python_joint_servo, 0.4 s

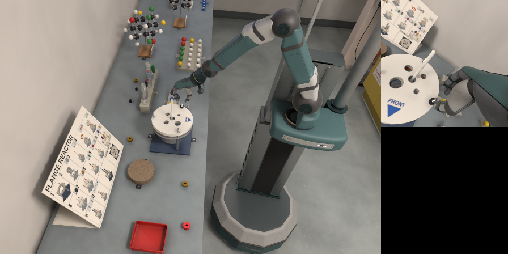R joints 98 25 119 -1 0, 3 -526 205, 0 0 -100, -13 -99 0, 27, tips 15 26 125, 22 68 126, 4 67 125. Torso joints 700. Base. Camera 1023 -317 1173, -66 -10 -74, -21 98 5
arm.servo_j([1.707, 0.428, 2.083, -0.020, -0.006])
arm.gripper.move(0.027)
arm.move_thumb(0.015, 0.026, 0.125)
arm.move_index(0.022, 0.068, 0.126)
arm.move_middle(0.004, 0.067, 0.125)
torso.move(0.700)
base.move(0.000, 0.000, 0.000)

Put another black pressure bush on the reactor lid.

arm.servo_j([1.707, 0.413, 2.080, -0.002, -0.006])
arm.move_index(0.021, 0.069, 0.126)
arm.move_middle(0.004, 0.068, 0.125)
